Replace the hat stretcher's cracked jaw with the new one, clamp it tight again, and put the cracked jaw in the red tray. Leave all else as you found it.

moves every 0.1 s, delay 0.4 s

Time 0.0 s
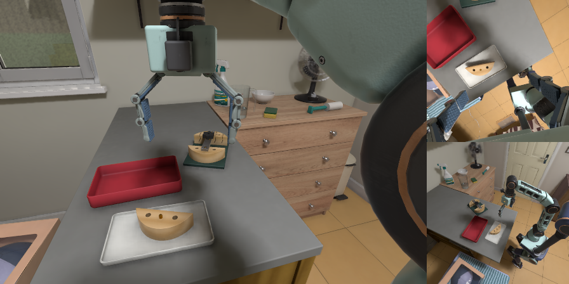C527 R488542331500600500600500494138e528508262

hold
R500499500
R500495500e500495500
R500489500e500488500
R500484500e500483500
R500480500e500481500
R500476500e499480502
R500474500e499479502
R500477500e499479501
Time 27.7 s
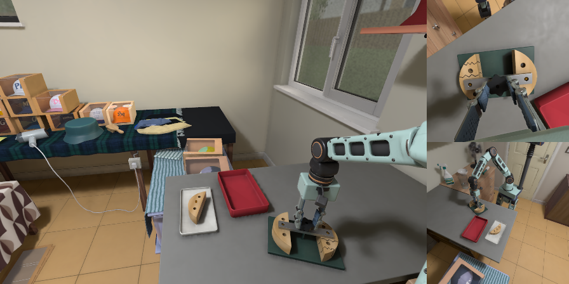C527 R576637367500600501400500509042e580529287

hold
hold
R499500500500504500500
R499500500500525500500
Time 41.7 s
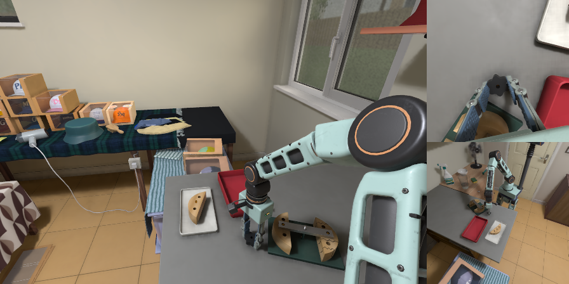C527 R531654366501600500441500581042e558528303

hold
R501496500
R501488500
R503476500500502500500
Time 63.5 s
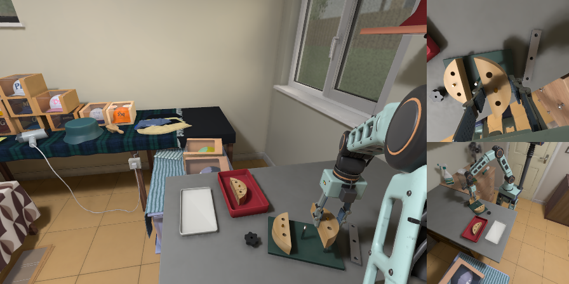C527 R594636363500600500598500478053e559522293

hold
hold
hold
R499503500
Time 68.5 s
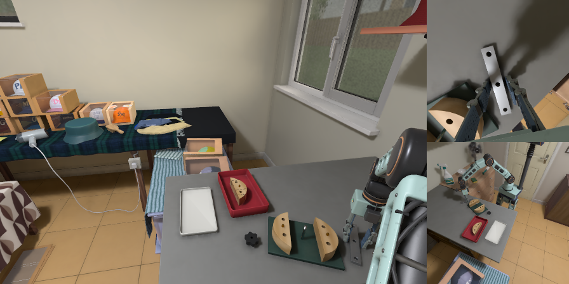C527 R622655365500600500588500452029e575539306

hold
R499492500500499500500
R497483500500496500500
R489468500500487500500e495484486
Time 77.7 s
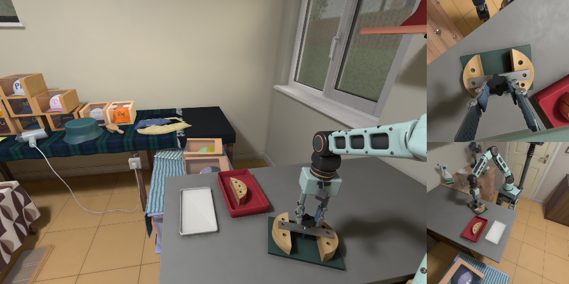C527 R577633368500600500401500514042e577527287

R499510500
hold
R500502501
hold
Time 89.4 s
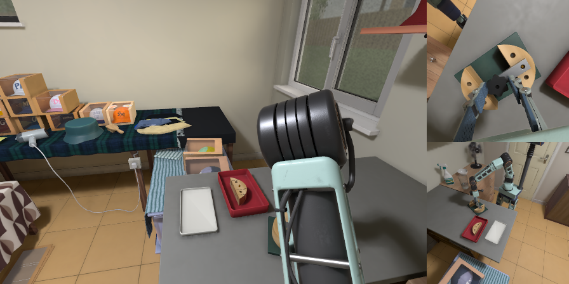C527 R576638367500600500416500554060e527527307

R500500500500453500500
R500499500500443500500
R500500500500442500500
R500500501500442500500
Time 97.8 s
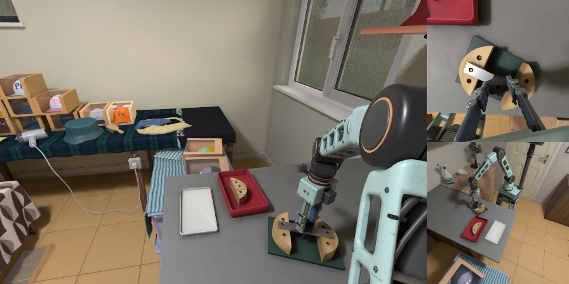C527 R576638367500600500589500545042e554522296

R500500500500553500500
R500500500501553500500
R500501500501554500500
R500501500500554500500
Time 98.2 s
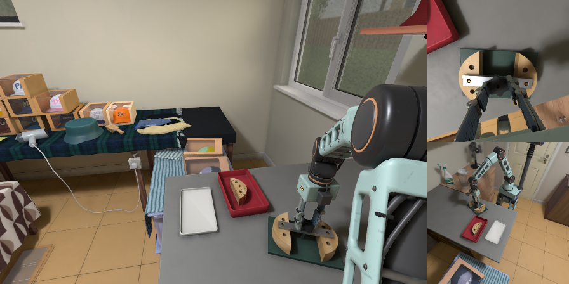C527 R576638367500600500597500478042e550522298

R500502500500552500500
R500502500501552500500
R500503500501553500500
R500503500500553500500
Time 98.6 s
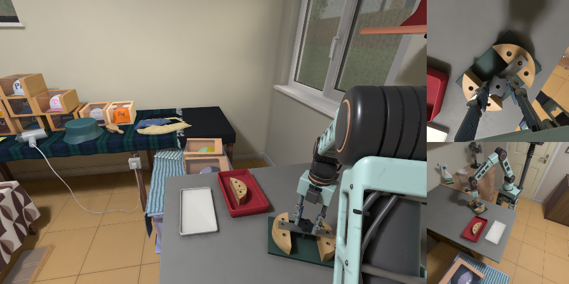C527 R577638367500600500560500420042e545522300

R500503501500553500500
R500503501500553500500
R500503501500552500500
R500503501500551500500
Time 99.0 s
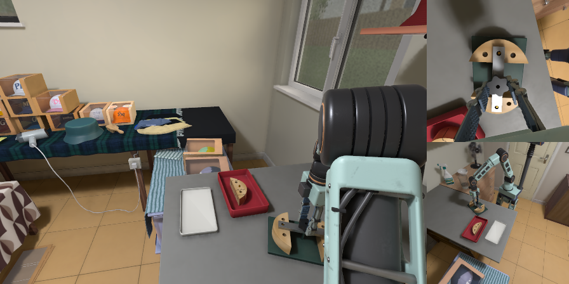C527 R577638367499600500477500403042e540523302

R500503501500548500500
R500503501500543500500
R500503501500533500500
R500503501500525500500
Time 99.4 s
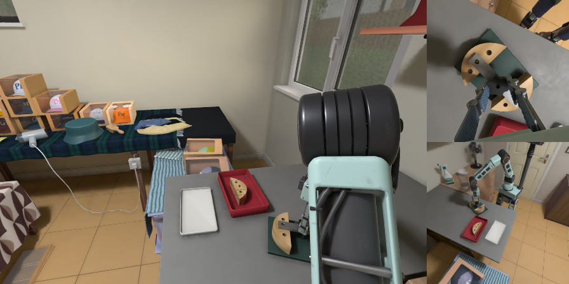C527 R577638367499600500415499447042e535524304

R500503501500518500500
R500503501500512500500
R500503501500506500500
hold
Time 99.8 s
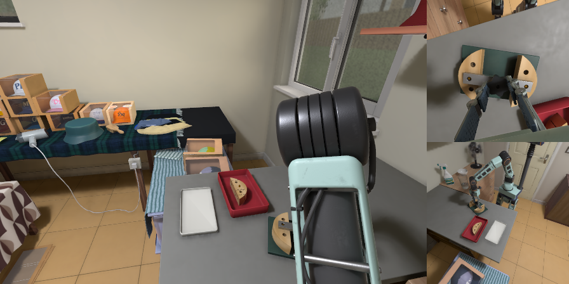C527 R577638367500600500400500496042e531526306

hold
R500502501500500500518
R500501501500496500500
R500500501500478499500
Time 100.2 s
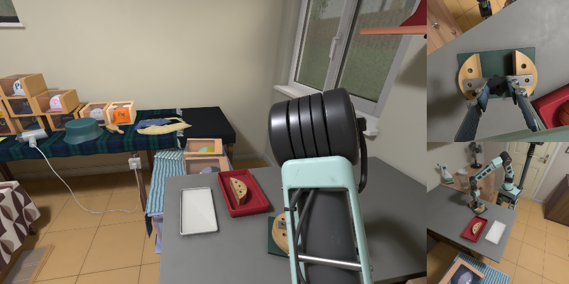C527 R577638367500600500400500507042e530526306

R500499500500458499500
R500500499500449500500
R500500500500449500500
R500500500500455500500
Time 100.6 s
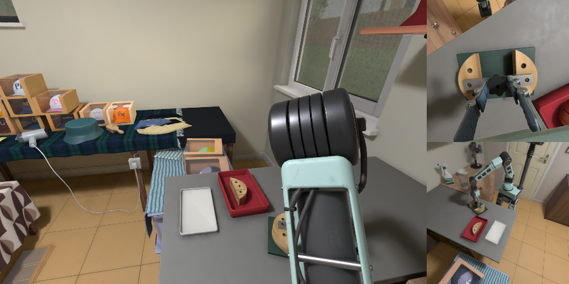C527 R576639367500600500400500494060e531526305

R500500500500464500460
R500500500500479500460
R500500500500493500460
R499500500500500501460
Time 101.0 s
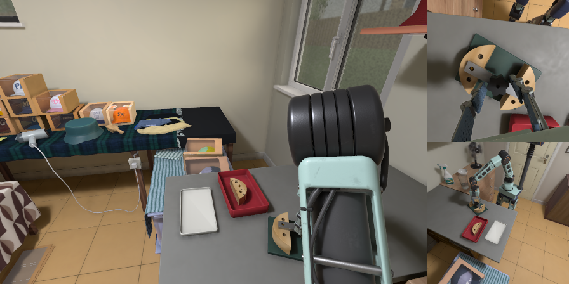C527 R576639367500600500429500429060e536524303

R500500500500501500460
R500500500500501500490
R500500500500500500490
R500500500500500500490
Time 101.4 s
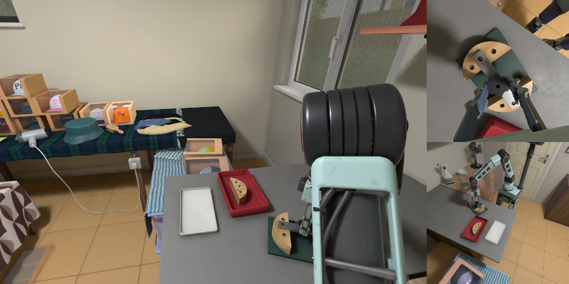C527 R576638367500600500444500417043e537523302

R500500500500503500500
R500501500500517500500
R500503500500531500500
R500503500500534500500
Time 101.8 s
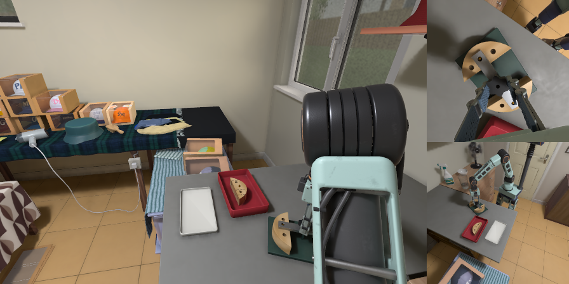C527 R576638367500600500444500417042e537523302

R500503500500530500500
R500503501500524500500
R500503501500517500500
R500503501500510500500
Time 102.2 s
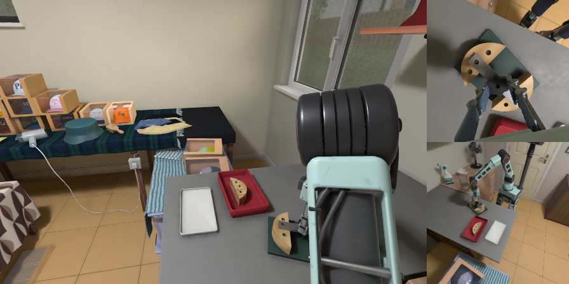C527 R577639367500600500420500440042e535524304

R500503500500506500500
hold
hold
R501503500500503500526
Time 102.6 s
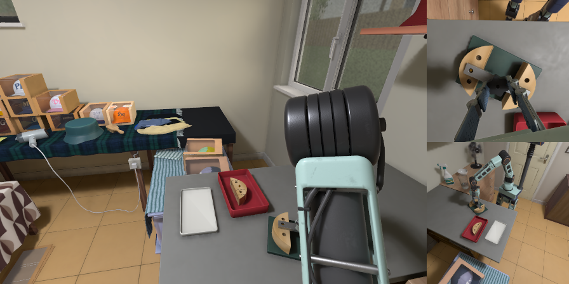C527 R576639367500600500409500459042e533525305

hold
hold
hold
hold
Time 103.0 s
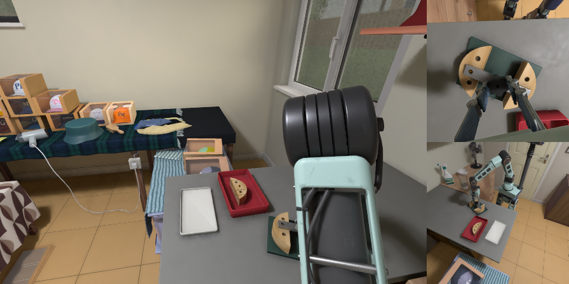C527 R576639367500600500407500462043e533525305

hold
R500496500
R499488500
R499476499
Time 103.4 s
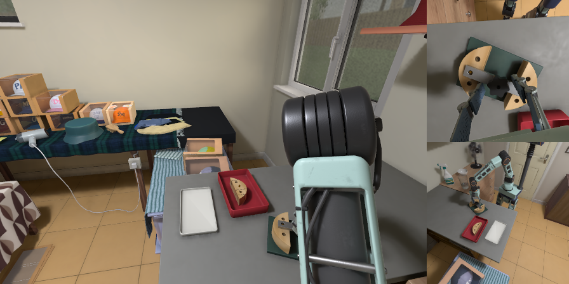C527 R577639367500600500407500463068e533525305

R499463497
R497455490
R493453479
R490461471
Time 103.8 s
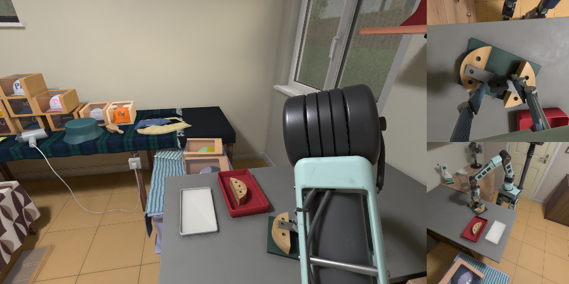C527 R576632367500600500407500463068e533523302

R490474470
R492487477
R496496488
hold
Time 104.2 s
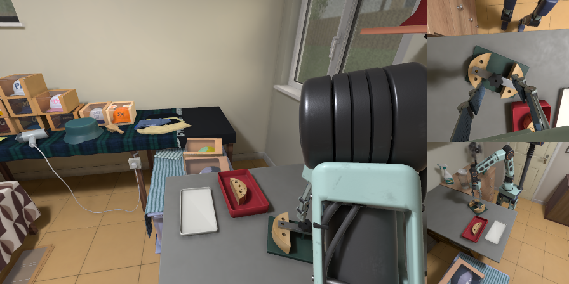C527 R573614358501600501407501463068e532515288

hold
R500501500
hold
hold
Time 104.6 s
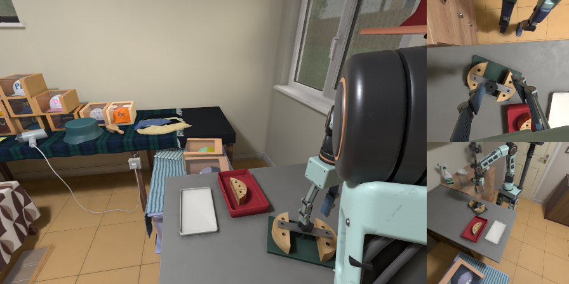C527 R572612353500600500407500463068e532512280

hold
hold
hold
hold
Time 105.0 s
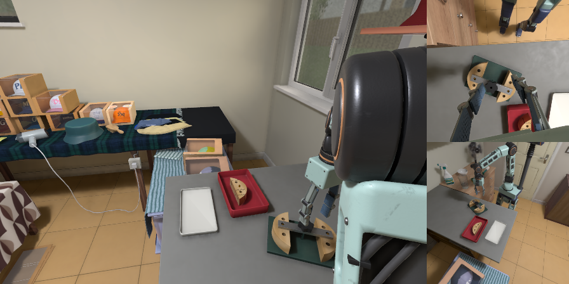C527 R572612353500600500407500463068e532512280

hold
hold
hold
hold
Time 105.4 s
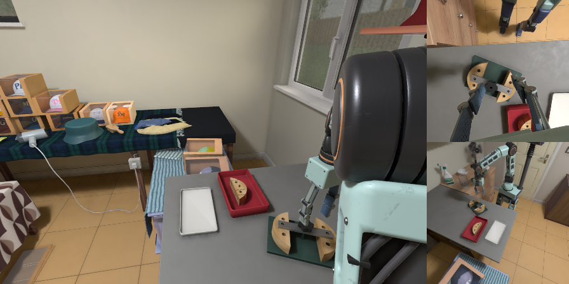C527 R572612353500600500407500463068e532512280

done
